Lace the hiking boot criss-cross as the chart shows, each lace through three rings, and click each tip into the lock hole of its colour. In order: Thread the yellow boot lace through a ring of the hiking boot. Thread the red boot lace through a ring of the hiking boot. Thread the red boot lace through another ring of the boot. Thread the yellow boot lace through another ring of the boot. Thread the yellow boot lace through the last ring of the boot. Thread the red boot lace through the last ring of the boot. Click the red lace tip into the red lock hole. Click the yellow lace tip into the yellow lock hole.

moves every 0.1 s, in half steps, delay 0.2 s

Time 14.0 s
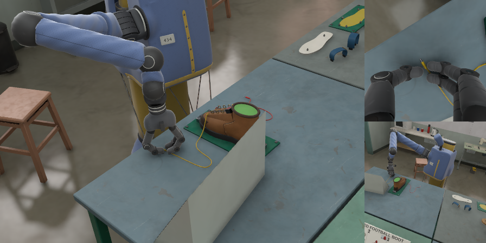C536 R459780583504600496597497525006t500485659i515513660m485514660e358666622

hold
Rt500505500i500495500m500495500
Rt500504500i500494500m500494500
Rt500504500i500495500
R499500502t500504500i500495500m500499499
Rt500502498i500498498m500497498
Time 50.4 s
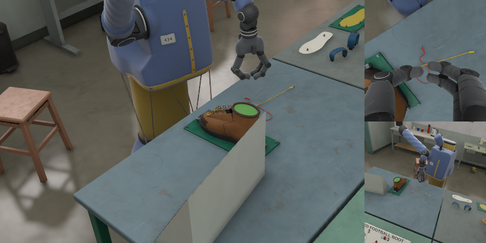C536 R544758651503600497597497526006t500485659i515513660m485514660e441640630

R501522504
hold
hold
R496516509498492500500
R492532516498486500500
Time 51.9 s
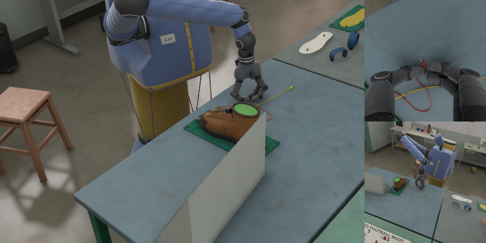C536 R543780654504600497594497535006t500485658i515513660m485514660e446649624

hold
hold
Ri500501501
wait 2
R500502502
hold
R500500502
hold
Rt500499501
hold
Rt500504501i500497501m500495500
Rt500505500i500496500
Ri500495500m500494499
Rt500504500i500495500
Rt500501499i500499500m500499499
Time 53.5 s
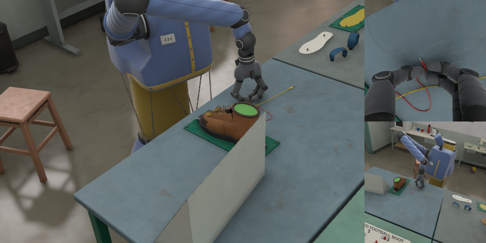C536 R543780654504600497594497535001t500488659i515512660m485510661e446648624

Rt500502498i500498499m500498499
Rt500502498m500497499
Rt500502499
hold
Rm500499500
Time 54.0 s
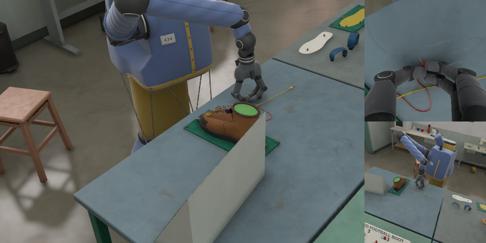C536 R543780654504600497594497535000t500491657i515508659m485506659e446649624

hold
hold
R500494502
R500488502i500498500
R500480502
R501474504t500501500i500499500
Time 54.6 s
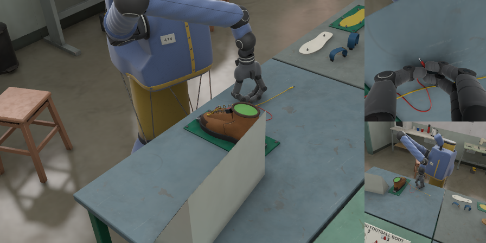C536 R543779654504600497594497535000t500491657i515508659m485506659e445648625

R501466504
R501460504
R500470502
hold
hold
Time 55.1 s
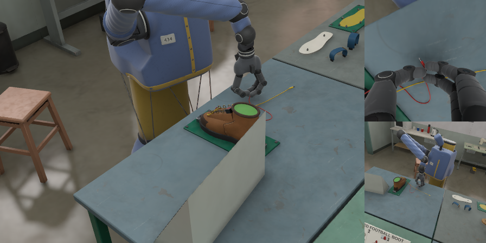C536 R543772655505600497594497535000t500491658i515508660m485506659e443645626

hold
R500518498500510502500e509510494
R496536493501518504500e514522488
R499534494503514503500
R500518498
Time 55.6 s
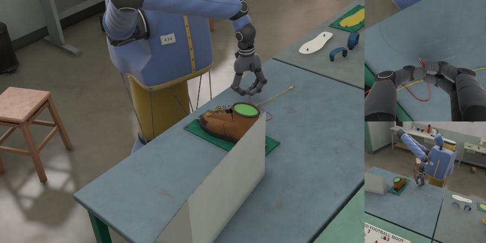C536 R542773654504600497595497532000t500491658i515508660m485506659e443645626

R500510502500502500500
R501510504
R500506502
hold
hold
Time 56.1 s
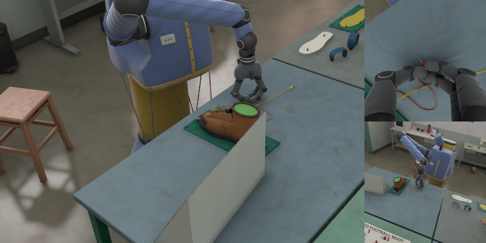C536 R542779653502600498597498526000t500491658i515508660m485506659e446649624

hold
Rt500500499m500501500
Rt500498500i500502500m500504500
Rt500495501i500505501m500507501
Rt500494501i500506501m500507501
hold
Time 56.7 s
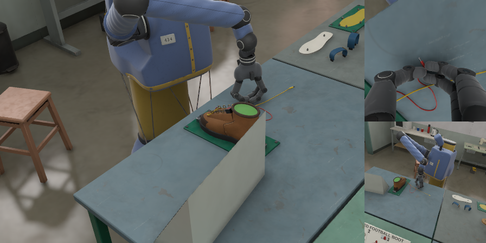C536 R542779653502600498597498526000t500490658i515509660m485508659e446649624

Ri500502500
hold
hold
hold
hold
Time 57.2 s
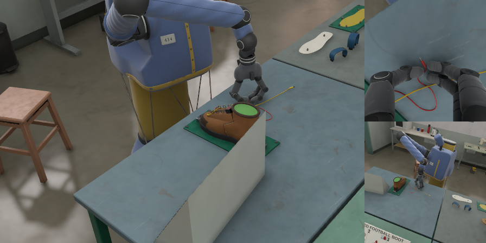C536 R542779653502600498597498526006t500485659i515514660m485514661e446649624

hold
R501488504
R501474504
R500458502
R500446502e483472514
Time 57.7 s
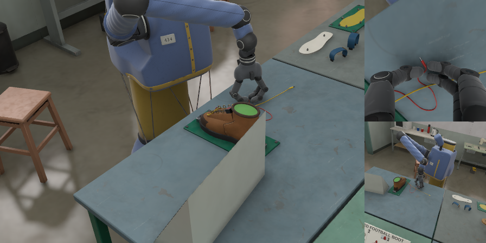C536 R542779653502600498597498526006t500485659i515514660m485514661e445649624

R502424501e479458524
R502404501498498500500e472452529
R502388501e468446537
R500378502500498500500e469446541
R502374501e472444544
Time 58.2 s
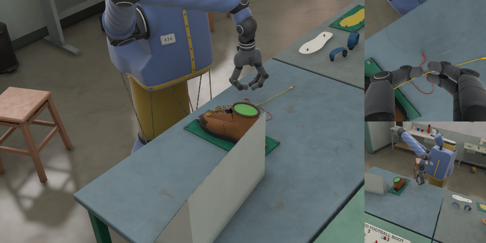C536 R542758653503600497596498527006t500485659i515514660m485514661e438636632

R502376501e477446547
R505376503500496500500e482448552
R504392501e487456548
R505470497498494500500
R507560494498492500500
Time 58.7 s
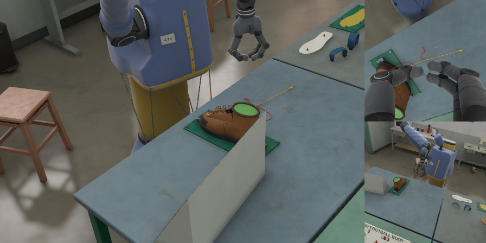C536 R543728652504600498596497529007t500485659i515514660m485514661e431624642

R506612492e524550449
R503622497500498500500e524554449
R503620503498498499500e525556451
R501622504498498499500e527562450
R500622502500498498500e529566450
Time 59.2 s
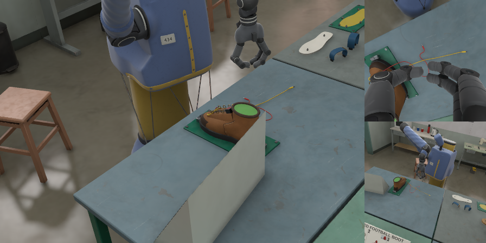C536 R544745651504600497594498533007t500485659i515514660m485514661e437632635

R502614501500498498500e528562456
R500570502
hold
R499496504
hold
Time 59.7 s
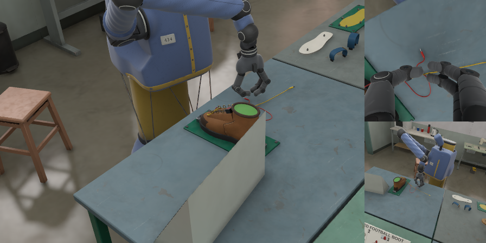C536 R544771651504600497594497534007t500485659i515514660m485514661e443644627

R500502502
R496516507500508500500
R489530515500516500500
R491532513500516500500
R494524510500510500500
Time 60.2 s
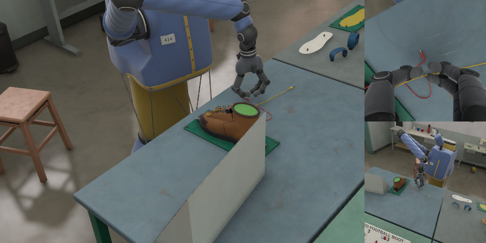C536 R543773652504600496595497530007t500485659i515514660m485514661e444646625

R498520507
R499516504
R500508502
hold
R500500502
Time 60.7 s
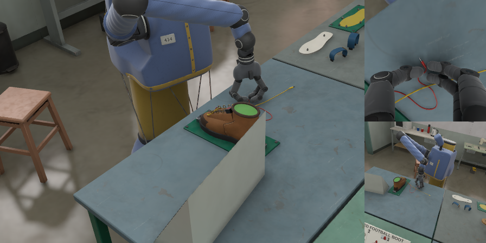C536 R542780653504600496597497524006t500485659i515514660m485514661e445650623

hold
Rt500505500i500496500m500495499
Ri500495500
Rt500505500m500495500
Rt500504500i500495500m500496500
Rt500500499i500499500m500499500
Rt500502498i500498499m500498498
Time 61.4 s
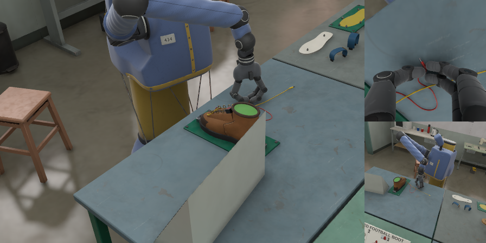C536 R542780653504600496597497524000t500490658i515510660m485509660e445650623

Rt500502499i500498499m500498499
hold
hold
R500500502
hold
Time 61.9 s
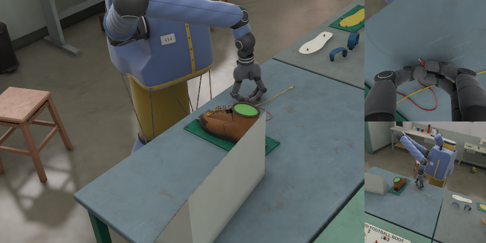C536 R542780653504600496597497524000t500491658i515508659m485506659e445650623

hold
R500494502
R500488502
R500482502
R501474504i500499500
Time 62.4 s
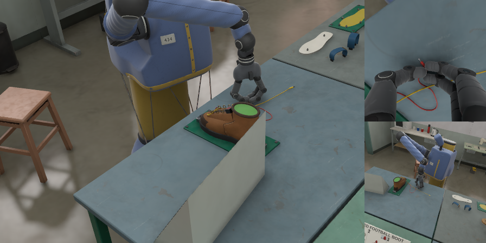C536 R542779653504600496597497524000t500492658i515508659m485506659e445649623

R501464504
R500460502
R500472502
hold
hold
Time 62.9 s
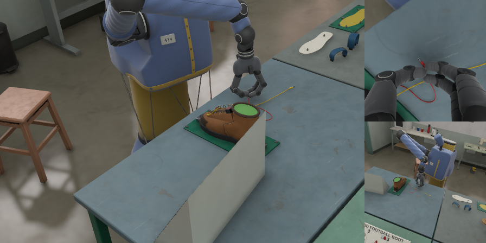C536 R542772653504600496597497524000t500492658i515508660m485506659e442646625

hold
R485462479493474489500e438480501
R471424458487448474500e370470499
R461406450486438468500
R462414448484438469500
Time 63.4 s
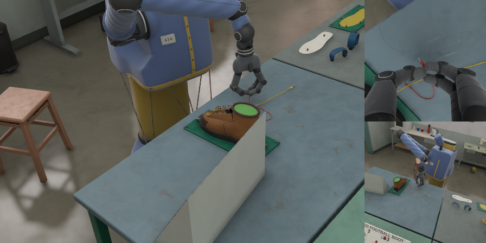C536 R540766650511599494593492537000t500492658i515508660m485506659e428642626

R464426447482440469500
R463438451481442472500i500498499e344534493
R460456456474444471500t500502499e353544497
R458472463466446471500
R456482463464448470500
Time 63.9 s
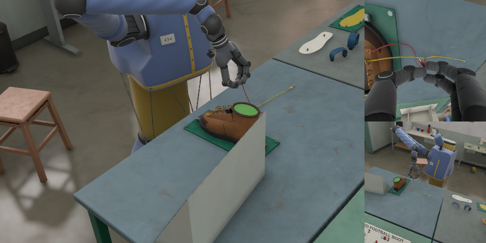C536 R531746635542590494553481583000t500492658i515508660m485506659e386647623

R456488461464450470500e359578506
R450494457466454471500e359584514
R443498454467458475500e362602515
R435506446470466479500e371610519
R433510444475474481500e381604527
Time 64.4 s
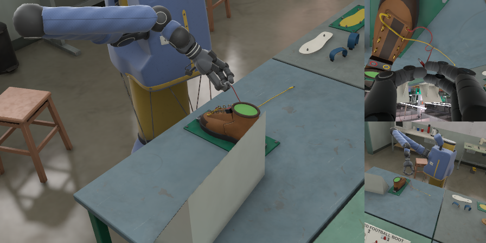C536 R519743624568573493506503600000t500492658i515508660m485506659e350668624

R444516456478482487500e412584526
R460518473483486490500e435566522
R486518495490492492500
R510518516
R515512519
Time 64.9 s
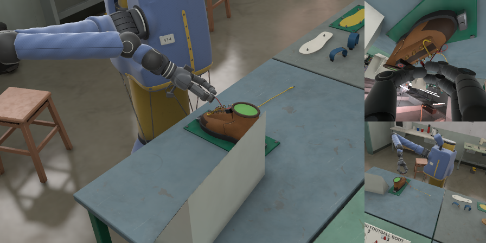C536 R505747612579561495488524596000t500492658i515508660m485506659e330687629

hold
R501498504
hold
hold
hold
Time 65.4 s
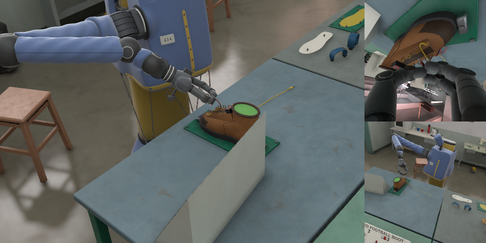C536 R506749614580560494489524596000t500492658i515508660m485506659e331687628

hold
R503496503
hold
R501498504
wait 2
R502500501
R506510501
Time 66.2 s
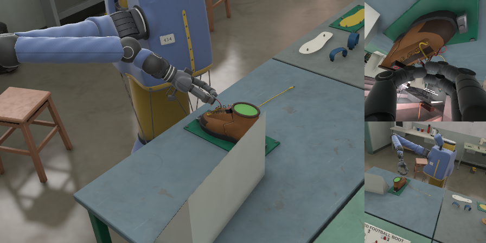C536 R507749615580560494488524596000t500492658i515508660m485506659e331687628

R510520500498502500500
R510522498
R506516499
R502506500
hold
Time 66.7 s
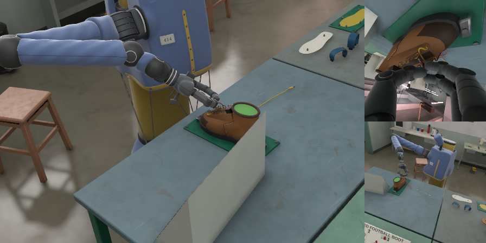C536 R509754614579560493489525596000t500492658i515508660m485506659e333688626

hold
R500498502
R500500498
R497500495
R497500495e491504504
R497500495e491504504
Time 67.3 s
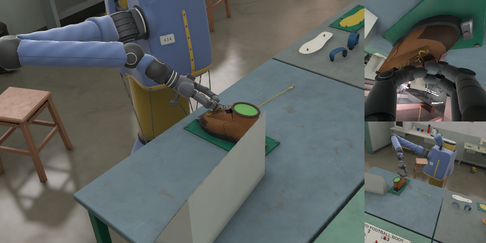C536 R508755613580560493489525596000t500492658i515508660m485506659e333689626

R497500495e493506504
R496502493
R496502493502502500500
R497502495
R499500496
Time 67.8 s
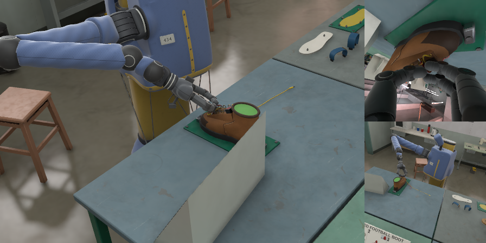C536 R507756610580560493490524596000t500492658i515508660m485506659e332689627

hold
Rm500498499
R500498502
hold
hold
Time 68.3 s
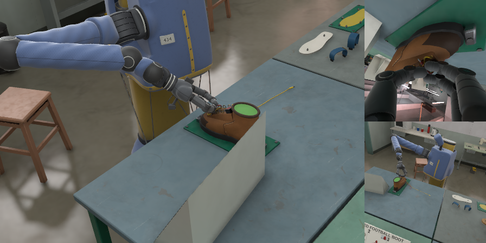C536 R507756610580560493490524597000t500492657i515508660m485506659e332690627

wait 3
Rt500500499m500499500
Rt500497500i500501500m500503500
Rt500494501i500505500m500507501
Rt500493502i500506501m500507501
Rt500493502
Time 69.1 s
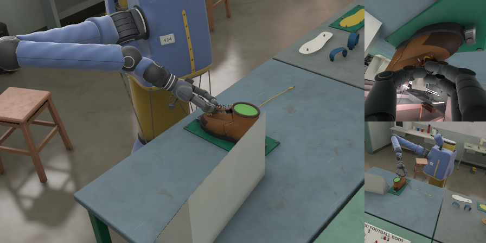C536 R507756610580560493490524597000t500491657i515509659m485508659e332690627

Rt500494502
R501498504t500496501m500501500
hold
hold
hold
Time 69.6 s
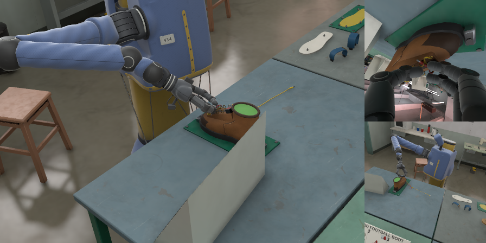C536 R507756610580560493490524597007t500484659i515513660m485513660e332690627

hold
R501492504
R499484506t500500501
R494476510t500501500
R490470511496496501500t500502500
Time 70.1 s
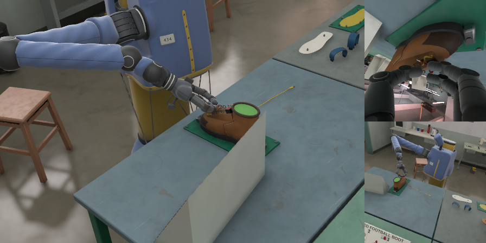C536 R507755610580560493490524597008t500483659i515514660m485513660e331690627

R485466508488478511500
R481466505478460520500
R482474500471444526500e527450500
R485482498473440525500e540442494
R491488498483460516500
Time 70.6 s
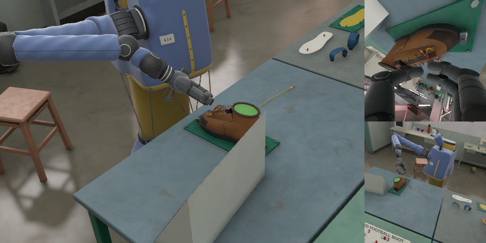C536 R502747611573569504462535586006t500485659i515514660m485513660e333683629

hold
hold
hold
R526506512500500492500
R548516521500500482500
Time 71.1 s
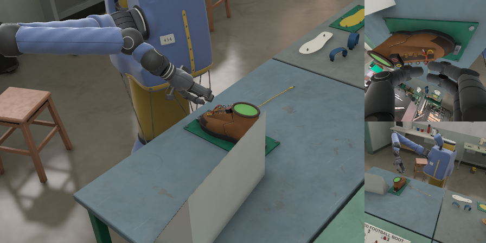C536 R500746611567574511445538575006t500485659i515514660m485513660e336678628

R546520520500500482500
R532518513501500487500
R522518507e506512490
R515520502
R510516498
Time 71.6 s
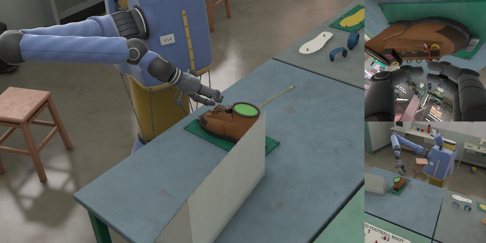C536 R510752614574566512450543575006t500485659i515514660m485513660e339683624

R505514495
R501506494
R496500493
R496498491
R498498490
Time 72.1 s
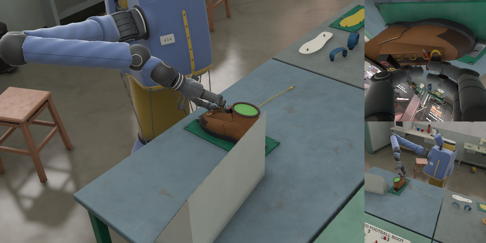C536 R511755613575566512450543575006t500485659i515513660m485513660e340684623

R498498492
R496500493
R499500496i500501501
R500498500
R501496504
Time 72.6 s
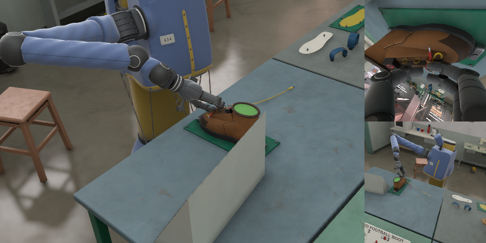C536 R510754610575566512450543575006t500485659i515513659m485513660e340685623

R499494504
R498490507500500498500
R498484509
R493476512496498499500
R487472515490494500500
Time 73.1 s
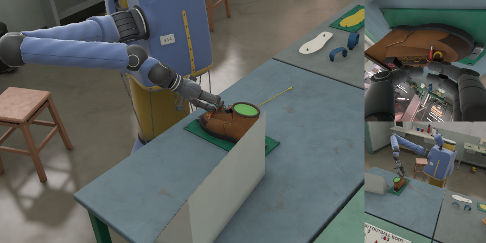C536 R509753611575565511451544575007t500485659i515514660m485513660e338685624

R477484514469480499500e476496518
R468502506448464496500e466504523
R464514503438458491500e453528526
R464518503437460485500e442548531
R464520503436462481500
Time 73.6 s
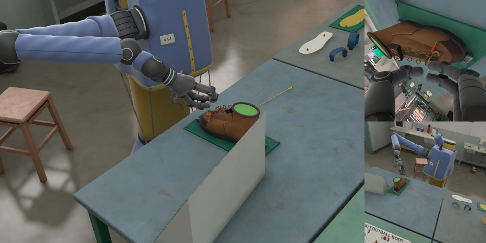C536 R502751612576565506439567543007t500485659i515514660m485513660e330686629

R466518502433462479500
R466522502433464479500
R467522502438470482500
R480514501460482489500
R494502501486494495500
